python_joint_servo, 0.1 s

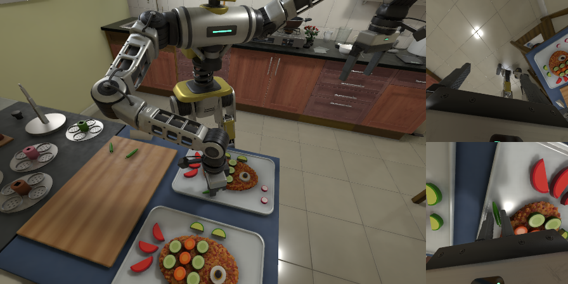R joints 66 39 -85 87 -108 80 -30, 473 -191 823, -1 0 -100, -98 18 1, 16. L joints -32 132 35 95 124 -83 27, 439 322 1122, 0 0 -100, 0 -100 0, 110. Torso joints 434. Base. Camera 776 -356 1357, -65 34 -68, 42 90 5
right.servo_j([1.157, 0.672, -1.481, 1.517, -1.882, 1.391, -0.531])
right.gripper.move(0.016)
left.servo_j([-0.561, 2.308, 0.609, 1.651, 2.171, -1.447, 0.463])
left.gripper.move(0.110)
torso.move(0.434)
base.move(0.000, 0.000, 0.000)

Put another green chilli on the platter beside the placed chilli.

right.servo_j([1.163, 0.676, -1.478, 1.524, -1.878, 1.397, -0.528])
right.gripper.move(0.025)
